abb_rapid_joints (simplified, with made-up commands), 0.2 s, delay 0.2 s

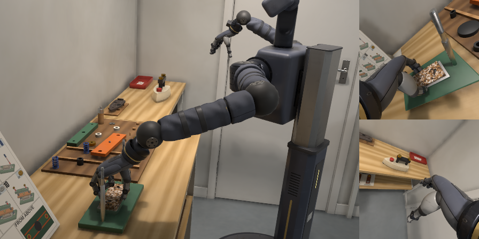R joints 90 65 -61 107 -106 88 -142, 539 -324 279, 0 0 -100, 100 1 0, 96, tips 15 -12 123, 21 106 124, 4 106 125, -13 107 122, -28 104 102. L joints 83 131 -104 85 110 -36 -24, 145 767 50, -1 2 -100, -84 -55 -1, 47, tips 15 -14 125, 24 -75 126, 7 -76 125, -10 -43 56, -22 -42 51. Torso joints 672. Base. Camera -587 1397 621, 59 -74 -33, -77 -64 6
T_ROB_R: MoveAbsJ [89.6,65.4,-61.4,107.4,-105.5,88.5,-142.0], v10, fine, tool0;
T_ROB_R: g_MoveTo 96.0;
T_ROB_R: Set_thumb [14.9,-12.0,123.1];
T_ROB_R: Set_index [21.1,105.6,124.2];
T_ROB_R: Set_middle [3.9,106.3,125.3];
T_ROB_R: Set_ring [-12.5,106.7,121.6];
T_ROB_R: Set_little [-28.2,104.4,102.2];
T_ROB_L: MoveAbsJ [83.2,131.1,-104.1,84.7,110.5,-35.6,-23.9], v10, fine, tool0;
T_ROB_L: g_MoveTo 46.6;
T_ROB_L: Set_thumb [15.0,-13.8,124.5];
T_ROB_L: Set_index [23.5,-75.2,125.6];
T_ROB_L: Set_middle [6.6,-75.6,125.4];
T_ROB_L: Set_ring [-9.7,-42.7,56.2];
T_ROB_L: Set_little [-21.9,-41.8,51.3];
Set_torso [672.2];
Set_base [0.0,0.0,0.0];

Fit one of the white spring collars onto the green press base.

T_ROB_L: MoveAbsJ [82.2,131.5,-102.1,85.0,110.6,-36.8,-23.5], v40, fine, tool0;
T_ROB_L: g_MoveTo 57.9;
T_ROB_L: Set_thumb [15.0,-9.8,124.5];
T_ROB_L: Set_index [23.5,-82.9,125.6];
T_ROB_L: Set_middle [6.5,-82.3,125.4];
T_ROB_L: Set_ring [-9.7,-40.7,62.2];
T_ROB_L: Set_little [-21.9,-40.8,54.3];
